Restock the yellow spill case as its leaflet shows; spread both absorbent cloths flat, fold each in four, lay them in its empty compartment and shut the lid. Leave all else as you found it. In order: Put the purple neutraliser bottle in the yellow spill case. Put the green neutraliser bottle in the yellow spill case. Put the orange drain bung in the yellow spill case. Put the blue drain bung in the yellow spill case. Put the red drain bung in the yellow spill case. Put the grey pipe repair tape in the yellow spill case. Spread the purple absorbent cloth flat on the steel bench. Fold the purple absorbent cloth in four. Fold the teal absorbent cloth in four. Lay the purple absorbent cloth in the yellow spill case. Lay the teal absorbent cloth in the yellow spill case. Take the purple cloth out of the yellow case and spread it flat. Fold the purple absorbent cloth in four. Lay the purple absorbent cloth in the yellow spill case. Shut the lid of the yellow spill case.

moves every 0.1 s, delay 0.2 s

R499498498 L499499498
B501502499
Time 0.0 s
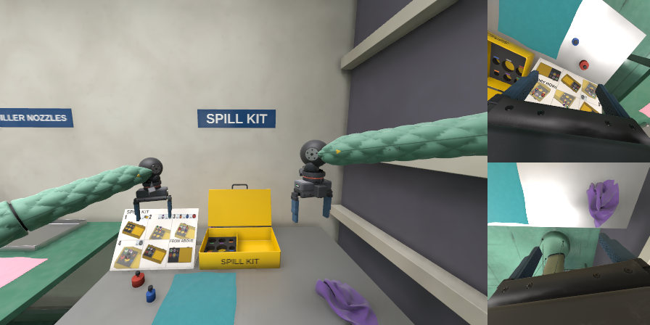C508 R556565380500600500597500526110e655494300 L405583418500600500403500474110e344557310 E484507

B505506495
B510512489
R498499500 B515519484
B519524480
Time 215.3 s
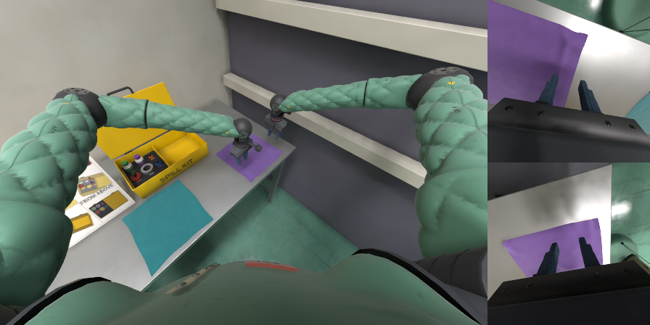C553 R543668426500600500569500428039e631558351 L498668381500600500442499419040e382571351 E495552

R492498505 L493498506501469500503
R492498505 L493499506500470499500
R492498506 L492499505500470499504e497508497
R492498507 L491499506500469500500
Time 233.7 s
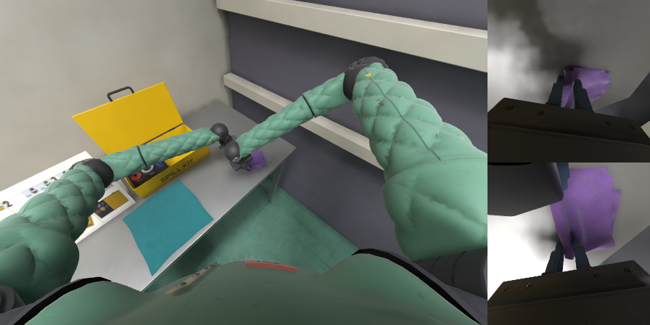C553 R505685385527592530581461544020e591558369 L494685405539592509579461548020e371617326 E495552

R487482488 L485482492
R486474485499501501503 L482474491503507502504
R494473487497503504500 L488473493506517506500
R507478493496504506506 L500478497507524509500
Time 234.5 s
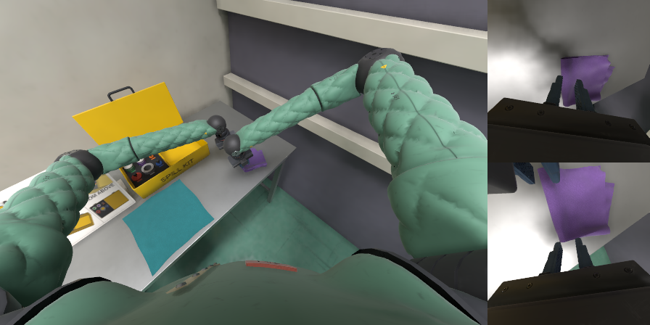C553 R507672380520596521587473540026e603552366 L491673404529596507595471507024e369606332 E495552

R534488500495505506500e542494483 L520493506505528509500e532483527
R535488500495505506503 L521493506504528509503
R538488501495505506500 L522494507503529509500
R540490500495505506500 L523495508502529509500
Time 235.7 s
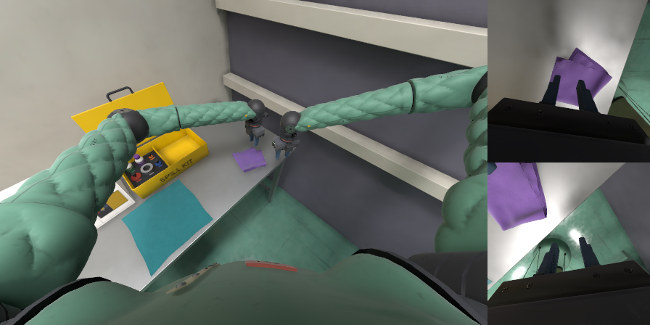C553 R552659381500600500596500527039e653545332 L517667414500600500550500414032e406588356 E495552

hold
hold
hold
R500498499500500500497
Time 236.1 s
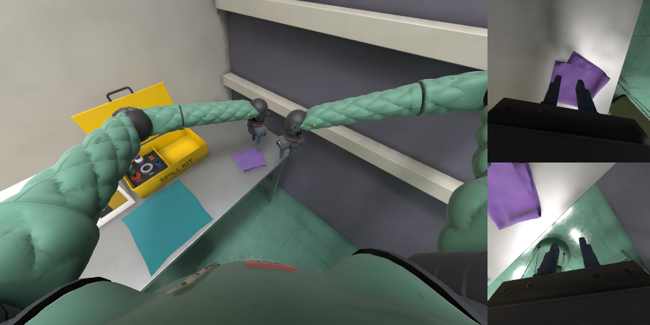C553 R553659381500600500596500527043e654545332 L518667414500600500550500413029e408588356 E495552

R500498499
hold
hold
hold
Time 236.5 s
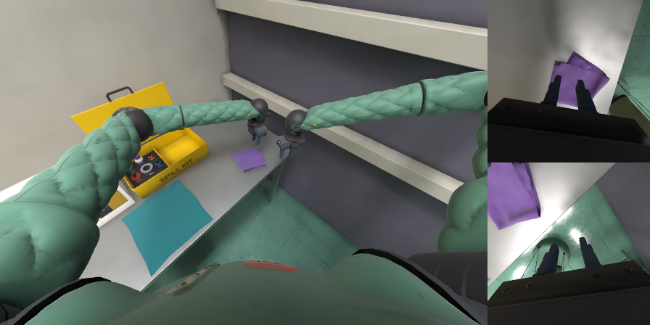C553 R553659381499600500596500527040e654545332 L518667414500600500550500413029e407588356 E495552

hold
R498499498 L499498499
R497499498 L498498499
R498498499
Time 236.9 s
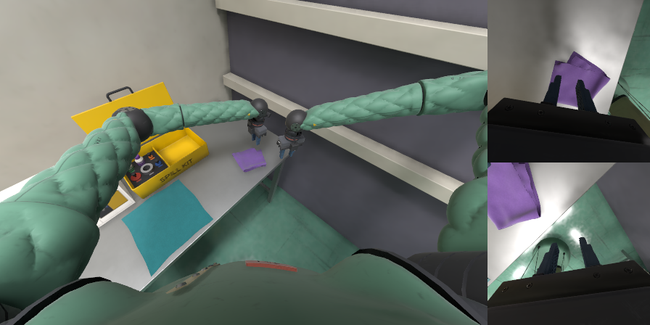C553 R553659381500600500596500527040e654545332 L518667414500600500550500413029e407588356 E495552

hold
hold
hold
L495514499500502500500
L490530500500504500500
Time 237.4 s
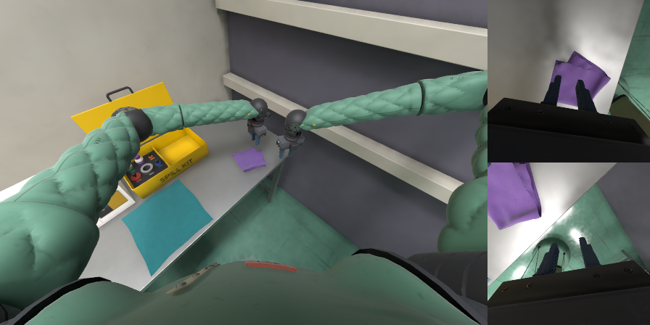C553 R553659381499600500596500527040e654545332 L518667414500600500550500413029e407588356 E495552

L488538500500505499500
L489534500501505499500
L492527499501504500500
L496518499
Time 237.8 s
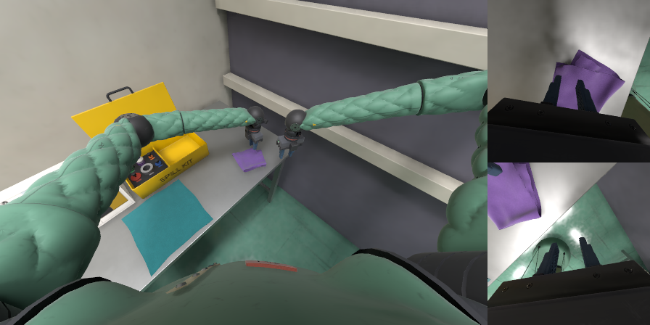C553 R553659381500600500596500527040e654545332 L514681415500600500544500410029e406594353 E495552

L499512500
L500511499500500500496
L500507498500501500500
L499502498500501500490
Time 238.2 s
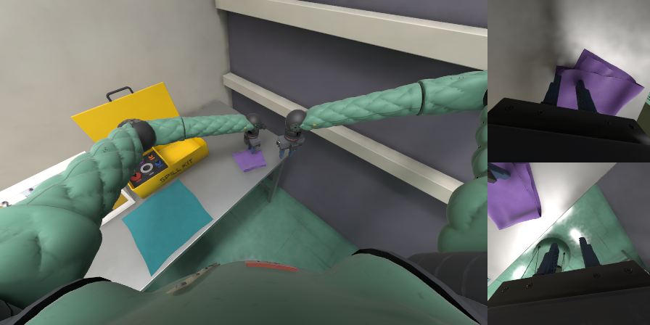C553 R553659381499600500596500527040e654545332 L513688415500600500543500410029e407598353 E495552

L498502499500501500500
L498502499500502500490
hold
L498502499500501500495
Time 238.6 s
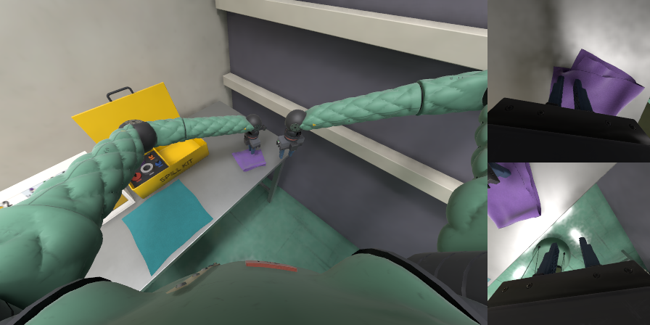C553 R553659381499600500596500527040e654545332 L513688415500600500540500409010e408598353 E495552

L498502499500501500495
L498502499500502500500
L498501499
hold
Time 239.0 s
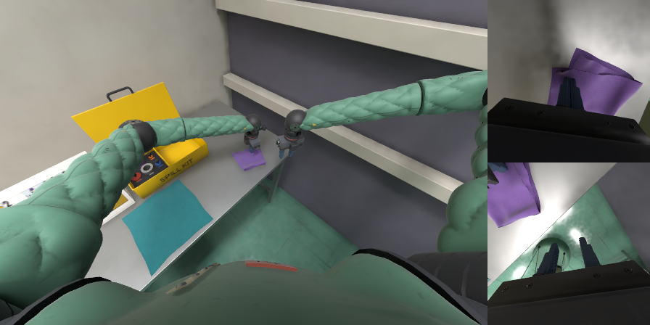C553 R553659381499600500596500527040e654545332 L513688415501600500538500408000e407598353 E495552

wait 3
L499501499500499501511
L499502499500498501519
hold
L498502498500499500507
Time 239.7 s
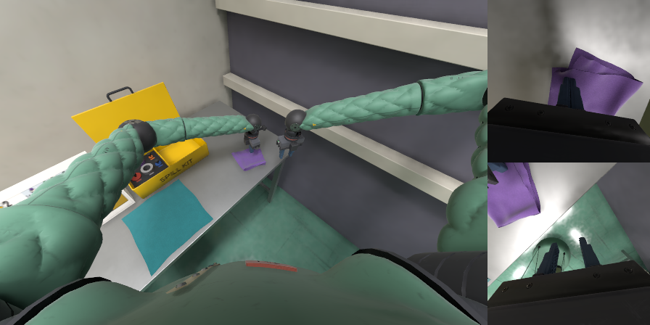C553 R553659381500600500596500527040e654545332 L513688415500600500539500408018e408598353 E495552

L498502498500498500500
L499502498501498500504
L499502498501498500500
L499501498500498500508
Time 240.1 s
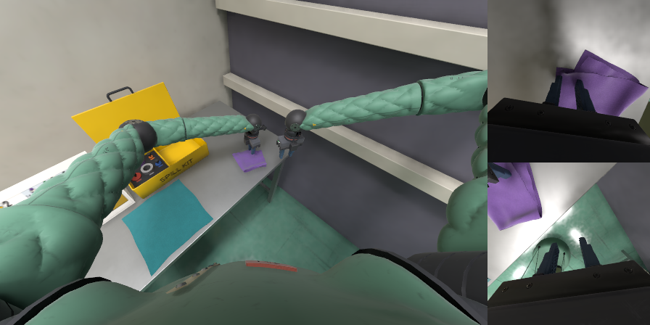C553 R553659381499600500596500527040e654545332 L513688415500600500541500409030e408598353 E495552

L499498498
L499496498
L499499498
L499503498500500500495
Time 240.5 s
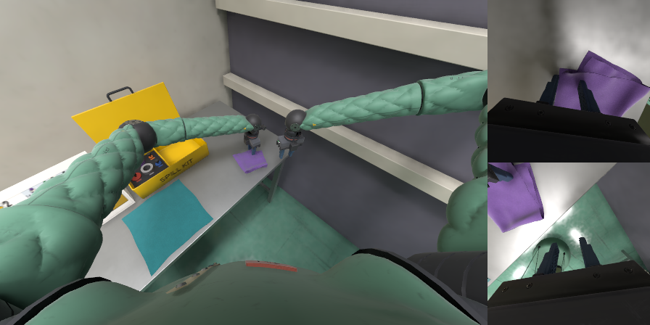C553 R553659381499600500596500527040e654545332 L513688415500600500543500410038e407598353 E495552

L499503498500501500500
L499503498500502501490
L499503499501502501492
L499503499501501500490
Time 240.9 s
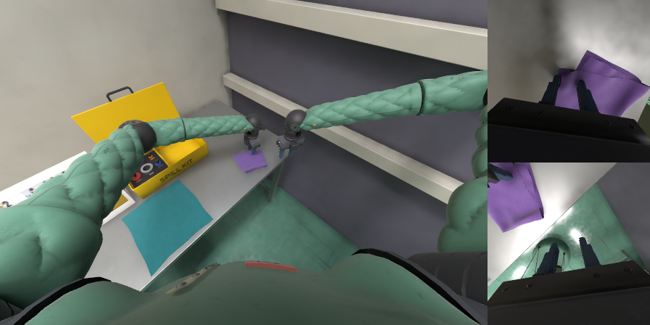C553 R553659381499600500596500527040e654545332 L513688415500600500542500409028e408598353 E495552

L498503500500501500490
L498502499500501500491
L498502499500502501492
hold
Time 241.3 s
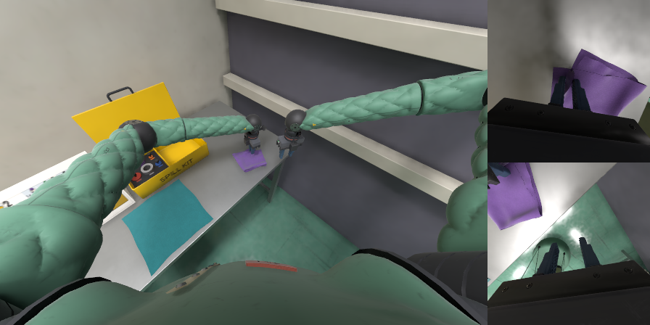C553 R553659381499600500596500527040e654545332 L513688415501600500540500408008e408598353 E495552

hold
L498501499501500500500
hold
hold
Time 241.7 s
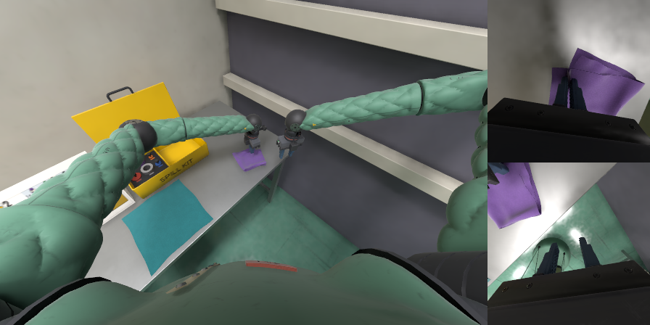C553 R553659381499600500596500527040e654545332 L513688415500600500539500408006e408598353 E495552

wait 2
L498500498
L495490497
L491478495
L487469494500500500495
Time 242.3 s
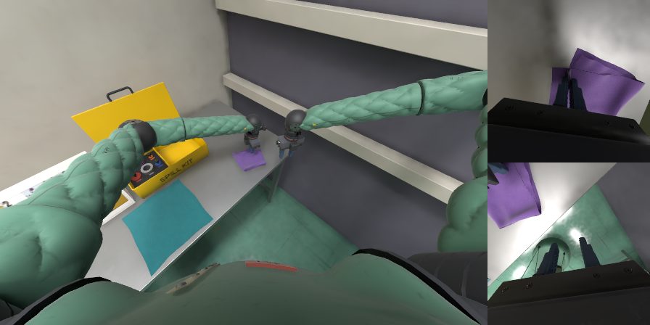C553 R553659381499600500596500527040e654545332 L513688415500600500539500408005e406597353 E495552

L486468493
L485470493
L486475492
L491485495
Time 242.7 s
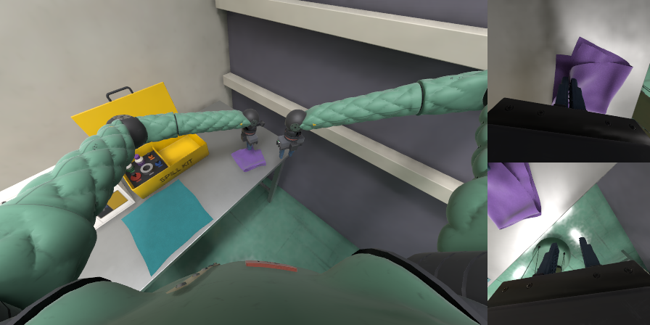C553 R553659381500600500596500527040e654545332 L507675412500600501538500408003e398591353 E495552

hold
L499499499
hold
hold
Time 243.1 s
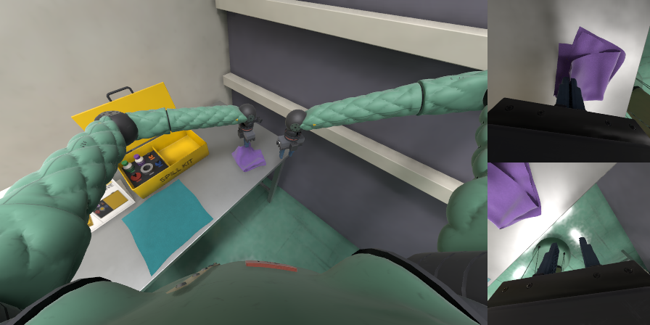C553 R553659381499600500596500527040e654545332 L505671411500600500538500408003e396589352 E495552

hold
R499498498500502500500 L497494497500509500500
R499499499500504500500 L494490496500518500500
R499499499500506499500 L492486496500525500500
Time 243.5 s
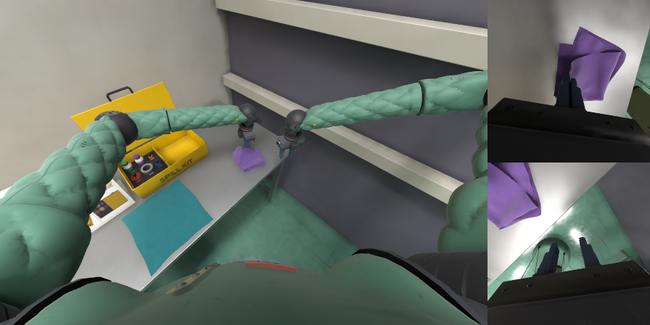C553 R553659381499600500597501526040e654545332 L505671411500600500534500406003e395588352 E495552

R499498499500506499500 L491485496500529500500
R498498499500507500500 L490484496500530500500
R498499499500508500500 L489485494500530500500
R497499501500508500500e493500507 L489487494500530500500
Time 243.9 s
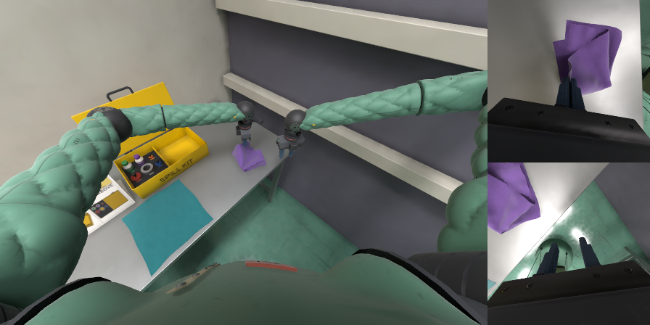C553 R553659381500600500599500516040e654545332 L501665410500600500494500400003e391583352 E495552

R495499503500509500500 L488488493500531500500
R493499504500511500500 L486490492499530500500
R492500505500512500500 L486492491499530500500
R490499507500513500500 L486494490500530500500
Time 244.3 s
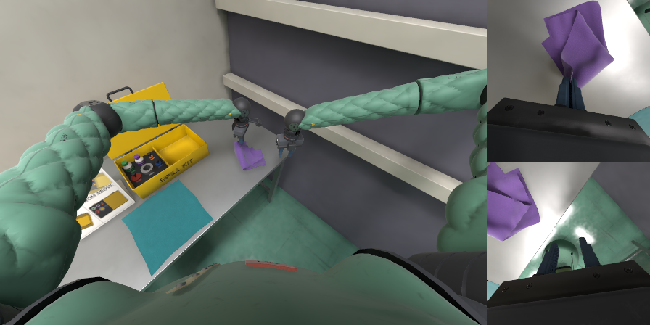C553 R551659382500600500600500502040e652545334 L496661407500600500451500413003e385578351 E495552

R488499509500514500500 L484495489500531500500
R487500510500515500500 L483496489500531500500
R485500511501516500500 L483498488500531500500e490494496
R483500513501517500500 L483500488500531500500
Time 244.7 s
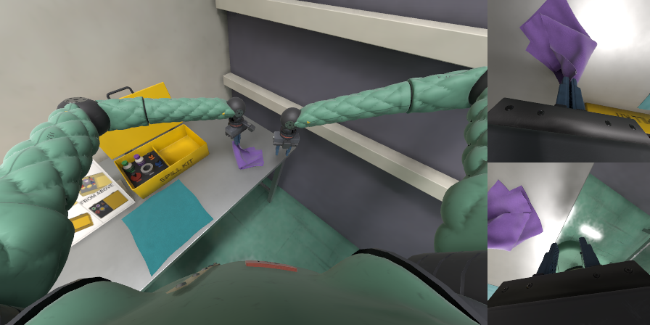C553 R548660386500600499599500485040e648547338 L491659404500600500421500439003e379575349 E495552

R481501516500518500500 L483500488500531500500
R478503518500519500500 L483502489500530500500
R476503521500519500500e470507522 L484503489500531500500
R473504523500520500500 L485505489499531501500
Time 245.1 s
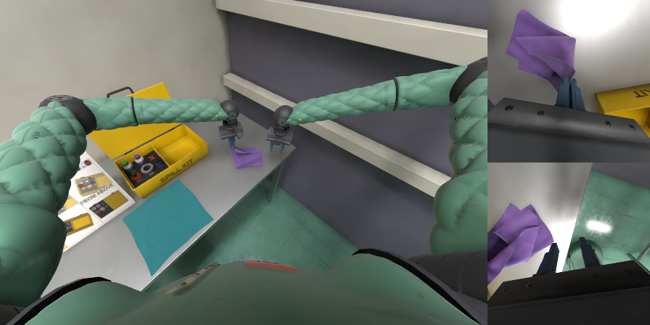C553 R540661394500600500590500457040e641549344 L483660399500600500401500485003e372572346 E495552

R471504525501521500500 L486505489499530500500
R468505527501523500500 L486506490500530500500
R466506529500524500500 L486508490500530500500
R464506531500524500500 L487509490500530500500e495498497
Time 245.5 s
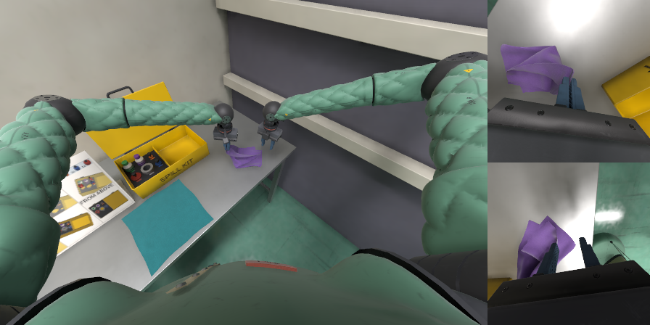C553 R528664405500600500572500430040e629551353 L477663395500600500405500530003e367571343 E495552

R465507530501523500500 L487508491500530500500e495498497
R469505527501520500500 L489507492500526500500
R477504519501515500500 L492505493500520500500
R486502510501509500500 L496502495500512500500
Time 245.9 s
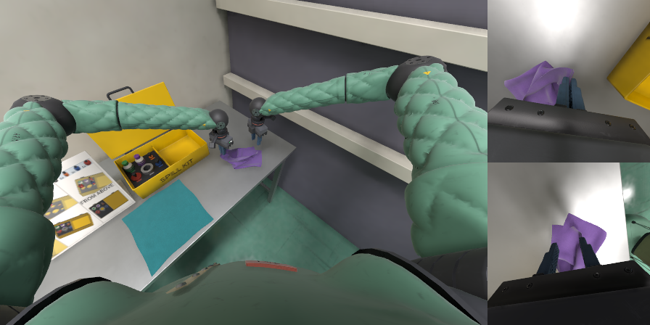C553 R515667417500600499548500412040e613556361 L473667392500600500423500564003e364569341 E495552

R495499503
hold
hold
hold
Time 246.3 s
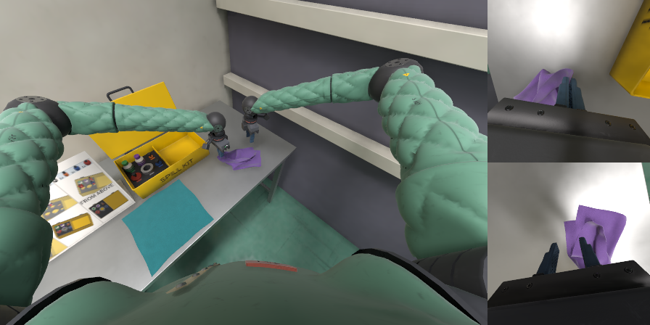C553 R511668421500600500538500407040e610557362 L471668391500600500433500574003e363569340 E495552

hold
R501499499
R502499499 L501499499
hold
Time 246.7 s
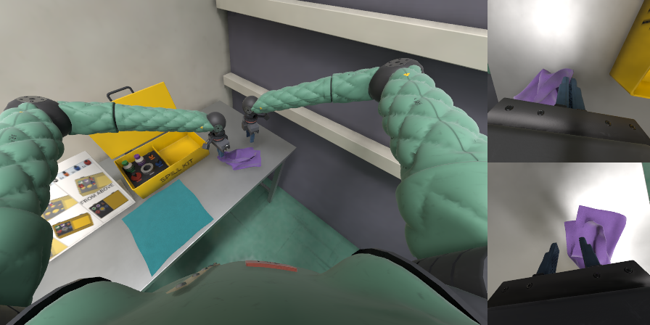C553 R511668421500600500538500407040e610557362 L471668391500600500433500574003e363569340 E495552

hold
hold
R500500499500505500500
R501502499500511500500
R501504499500515500500e493507502
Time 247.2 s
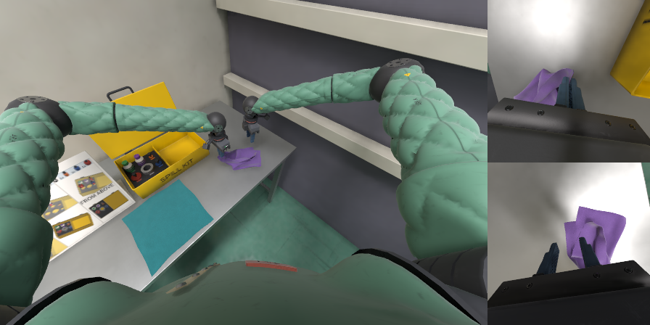C553 R511668421500600500537500407040e610557362 L471668391500600500433500574003e363569340 E495552

R502504500500517500500e493507502
R501505500500519500500e491508503
R502505499500519500500
R501505499500519500500
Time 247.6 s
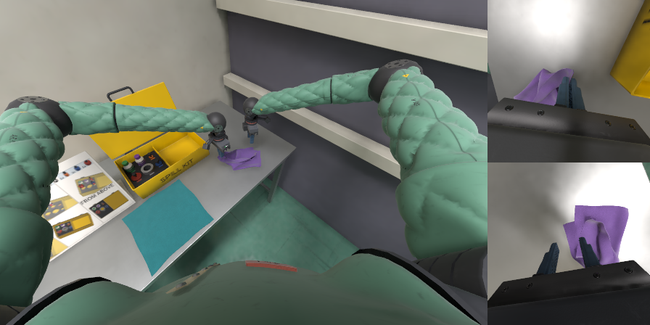C553 R512671422500600500512500401040e609558362 L471668391500600500433500574003e364570340 E495552

R502505500500519500500
R502505499500518500500
R502505499500519501500
R501505500500519501500
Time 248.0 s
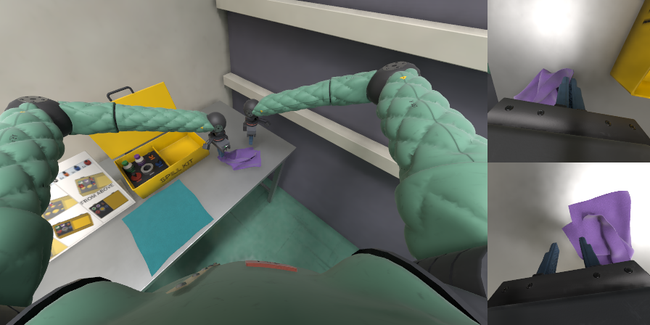C553 R512673422500600500487500401040e609560362 L471668391500600500433500574003e364570340 E495552

R502504500500519500500
R501504499500518500500
R501505499500518500503e491507503
R501505499500518500500e491507503
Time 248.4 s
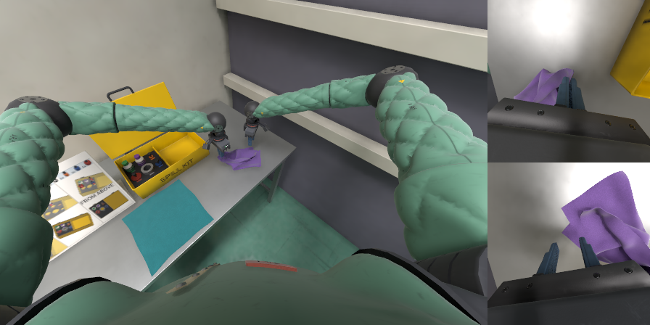C553 R513676422499600500460499408040e610562362 L471668391500600500433500574003e364570340 E495552

R501504500500519500500
R502504500500518500496
R502505499500518500500
R502505499500519500500
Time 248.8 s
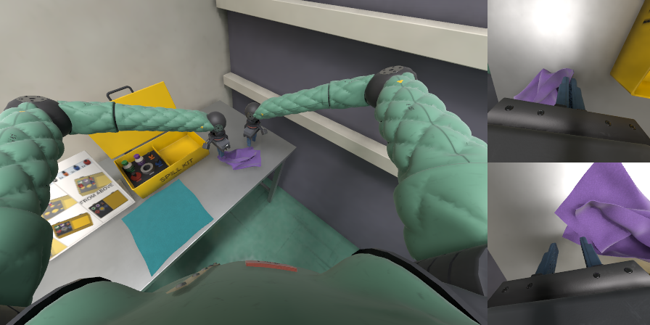C553 R514678422499600500434499425043e609563362 L472667391500600500433500574003e364569340 E495552

R502505500500519500500
R502504500500518500500
R501505500500518500500
R501504500500518500500
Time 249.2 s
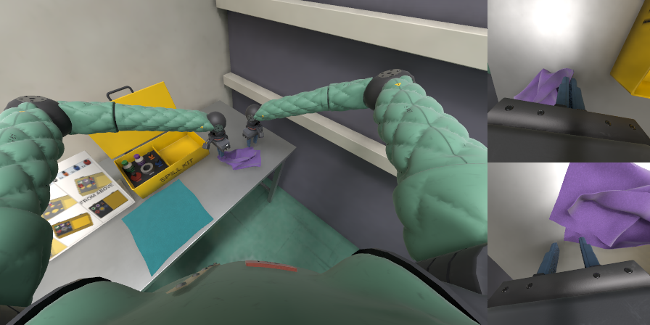C553 R514681422499600499416498446039e609565362 L471667391500600500433500574003e363569340 E495552

R501504499500518500503
R501504499500516500500
R501504499500513500500e491509502
R501505499500508500497e491508502
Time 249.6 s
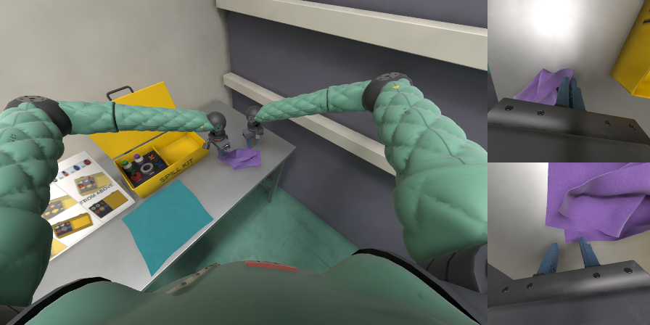C553 R515683423498600500406498467039e609567361 L471668391500600500433500574003e363569340 E495552

R501507499e489510503
R500511498500501500500
R499510499500500500492
R498506499
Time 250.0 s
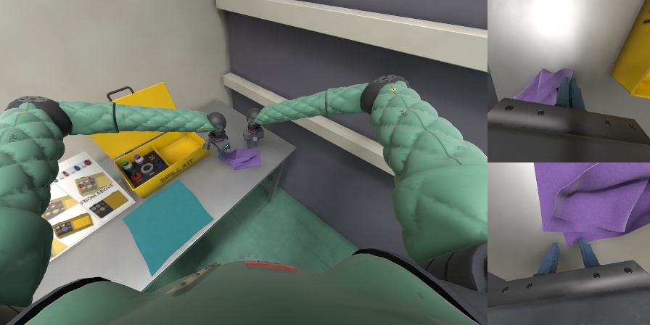C553 R515688423498600500403498476039e608569362 L471668391500600500433500574003e364570340 E495552

R497501498500500501492
R496501497
R496501497500500501493
R495501497
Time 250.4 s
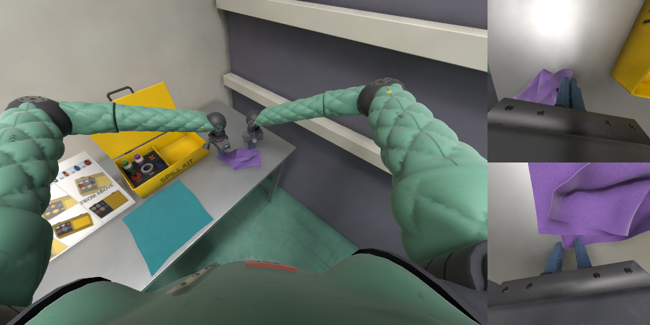C553 R514689423497600499403497477023e608570362 L471668391500600500433500574003e364570341 E495552

R496500497500500500492
R495500497
R495501497500500500495
R496501496500499500495
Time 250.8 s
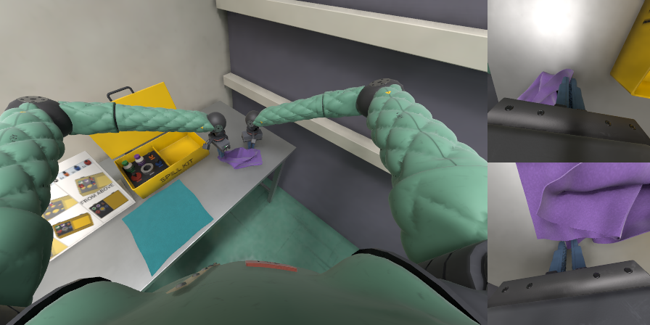C553 R512689423497600499403497477010e607570362 L471668391500600500433500574003e364570341 E495552

R496502496
hold
hold
hold
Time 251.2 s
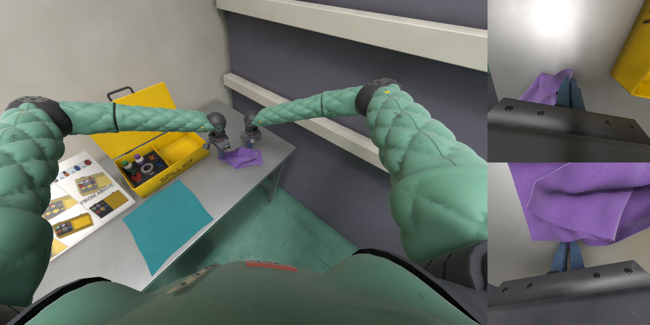C553 R510689422497600499403497476008e606570363 L471668391500600500433500574003e364570341 E495552

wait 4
R500500498
R500489498500500499500
R501478498500500498500
R500470499501500498500
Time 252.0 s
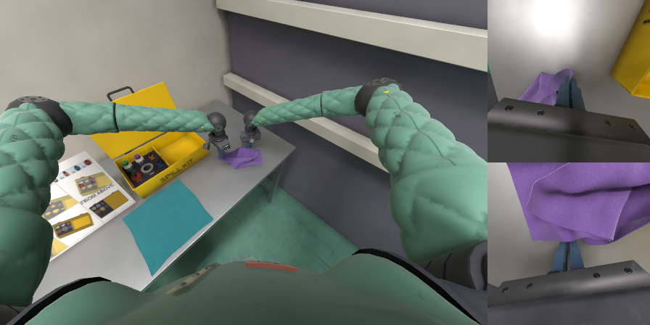C553 R510686422498600499403497476002e606570362 L471668391500600500433500574003e364570340 E495552

R500470498501500498500
R500481498
R500492499
hold
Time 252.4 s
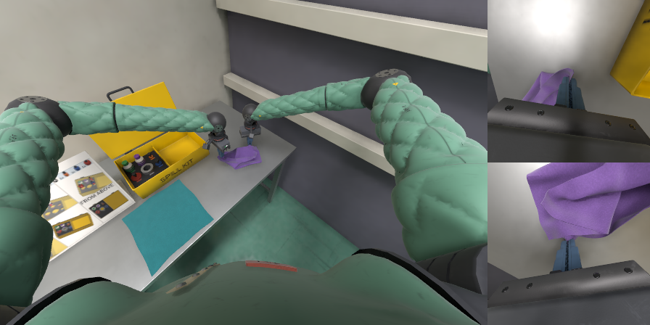C553 R511677422500600500403500476002e608563363 L472668391500600500433500574003e364569341 E495552

hold
hold
hold
hold
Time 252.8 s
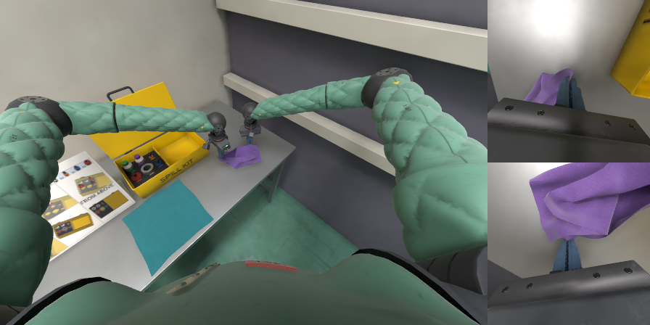C553 R510677421500600500403500476002e608563362 L472668391500600500433500574003e364569340 E495552

R500484501e495495502 L499487500
R500469504500499500500 L497476501
R500456507 L496466502501499500500
R500451507500498500500 L495463502
R500446510500498500500 L495459504500498500500
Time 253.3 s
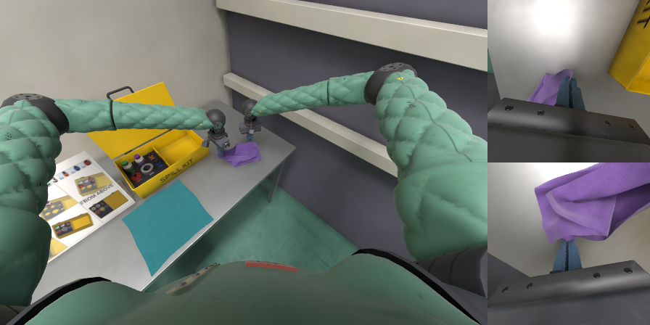C553 R510669423500600500403500475002e609557362 L471662391500600500433500574003e362565339 E495552

R499449510500497500500e494480502 L494460505e502494501
R498448514500496500500 L493457509500498500500e500482501
R496449517500495499500 L491457511500497500500e501476502
R495452519500495499500 L491456513500496500500
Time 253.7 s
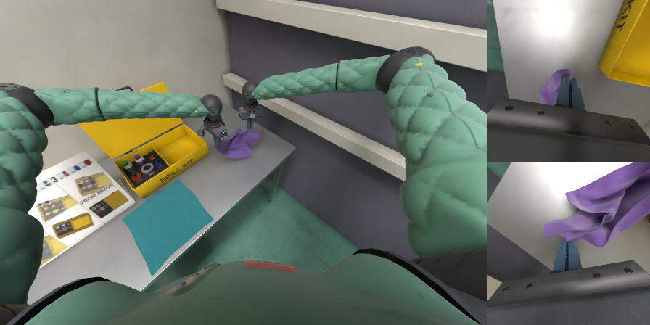C553 R510648428499600500404499471002e610546362 L468645394500600500431500572003e358558338 E495552

R494450522500494500500e483485505 L490455515500496500500
R494453525500493500500e478486507 L489455517500496500500
R492455527500493500500e474490508 L489457519500496500500
R490459530500492500500e468495510 L488459523500495500500
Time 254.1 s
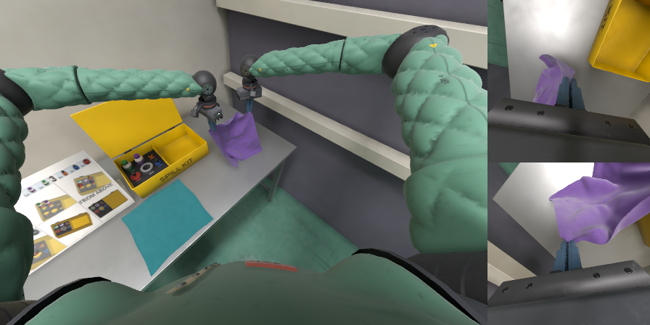C553 R508624438500600500407500462002e607537363 L464624401500600500426500567003e357547337 E495552

R489463535500490500500 L486463527500494500500
R487475540500488500500 L485474532500492500500
R485488543501488500500 L483488535500492501500
R484504543501488500500 L484504536500492501500
